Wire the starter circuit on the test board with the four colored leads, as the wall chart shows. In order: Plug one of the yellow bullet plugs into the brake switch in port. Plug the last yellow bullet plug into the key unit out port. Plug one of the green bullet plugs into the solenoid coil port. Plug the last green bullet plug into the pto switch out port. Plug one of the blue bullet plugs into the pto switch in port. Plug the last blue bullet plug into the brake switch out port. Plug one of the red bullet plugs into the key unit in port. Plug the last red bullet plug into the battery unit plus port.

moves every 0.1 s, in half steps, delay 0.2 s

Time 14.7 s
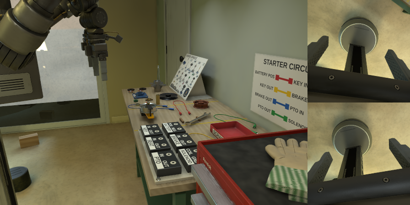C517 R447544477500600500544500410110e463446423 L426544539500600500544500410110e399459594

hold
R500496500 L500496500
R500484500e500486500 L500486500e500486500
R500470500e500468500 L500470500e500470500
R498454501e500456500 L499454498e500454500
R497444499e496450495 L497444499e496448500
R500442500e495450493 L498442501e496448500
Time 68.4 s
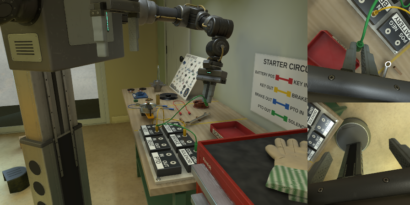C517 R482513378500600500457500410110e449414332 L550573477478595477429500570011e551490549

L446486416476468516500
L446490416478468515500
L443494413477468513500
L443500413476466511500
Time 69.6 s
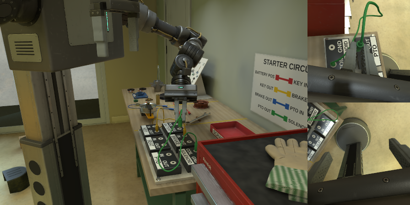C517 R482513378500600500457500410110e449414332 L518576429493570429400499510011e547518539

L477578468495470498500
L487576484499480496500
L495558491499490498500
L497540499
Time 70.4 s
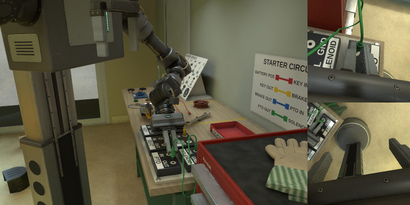C517 R482513378500600500457500410110e449414332 L512596419512566426401499484011e528547534

L501508502501500497500
L501514502
L498516501
L500514500
L500514500
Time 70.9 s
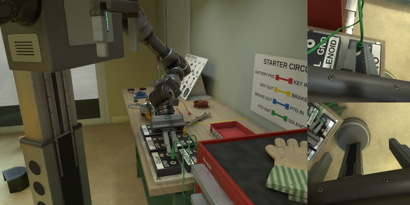C517 R482513378500600500457500410110e449414332 L512597420512566426401500484011e527548534

L500516500
L500520500
L500526500
L498526501
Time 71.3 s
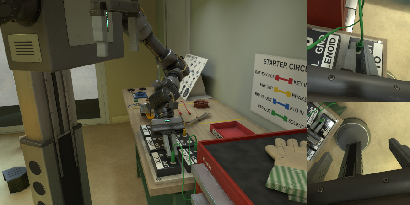C517 R482513378500600500457500410110e449414332 L512600420512566426401501484011e526549534

L498528501
hold
L500522500
hold
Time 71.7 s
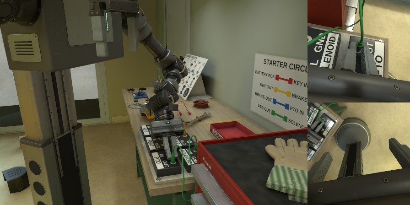C517 R481513379500600500457500410110e449414332 L512601420513564425401501484011e524550535

hold
L498512501505500502500
L498504501
L498502501503500503500
L498500501
L498498501
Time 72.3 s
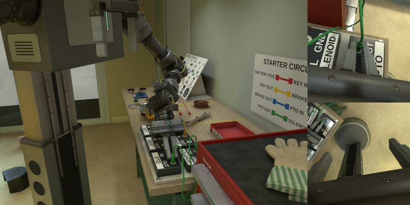C517 R482513378500600500457500410110e449414332 L512601420513565425401500484011e525550535

hold
hold
L498498501501500502523
hold
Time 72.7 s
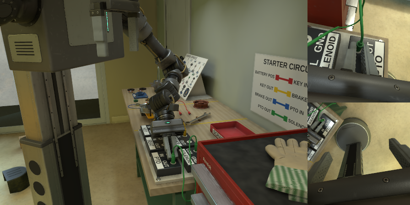C517 R482513378500600500457500410110e449414332 L512601420512566426401500484011e525550534

hold
hold
hold
hold
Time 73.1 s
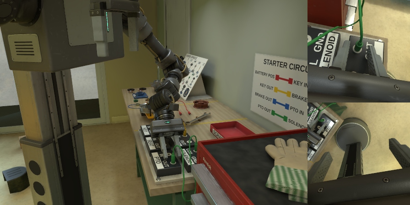C517 R482513378500600500457500410110e449414332 L512601420512566426401499484034e525549534

L501500502
L497496514
L495486530502500499500
L492468546509500501500e519468531
L490450551514500503500e541450518
L492444535521502505500e570438481
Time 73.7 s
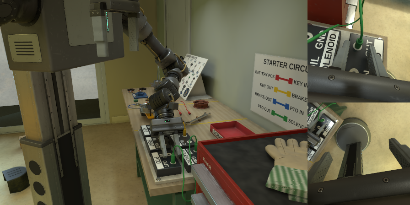C517 R482513378500600500457500410110e449414332 L512600422512566426401499484034e525548537

L495446515526502505500e593428430
L497450499528502506500e612410379
L500454496530500505500e615386337
L504458499532500505500
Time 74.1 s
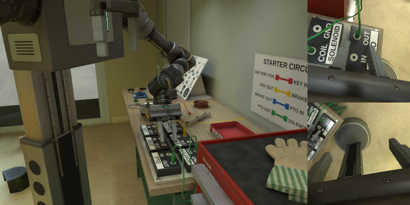C517 R482513379500600500457500410110e449414332 L510590430509575434401499485034e536538534

L506460500534500504500
L507462502538498504500e545360330
L504464505543498505500e523358343
L504468505545500506500e506362367
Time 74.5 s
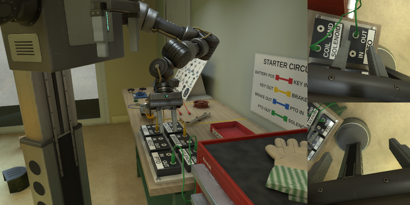C517 R482513378500600500457500410110e449414332 L510582429506586450401498485034e554516504

L502474506541500506500e495382399
L500480506534500506500e489412427
L499484509527500504500e489438449
L497488510519500504500e491456467
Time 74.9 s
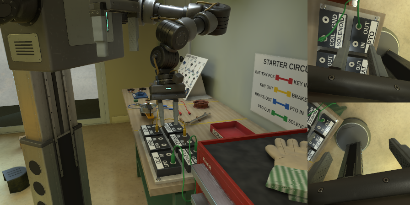C517 R482513378500600500457500410110e449414332 L511576430504597474401499484034e557491479

L498492507e495470482
L499496503504500500500e498486490
hold
hold
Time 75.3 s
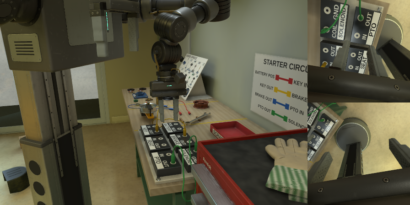C517 R482513378500600500457500410110e449414332 L510573431502599487401500484034e555481472

hold
hold
B500500506
B500500517
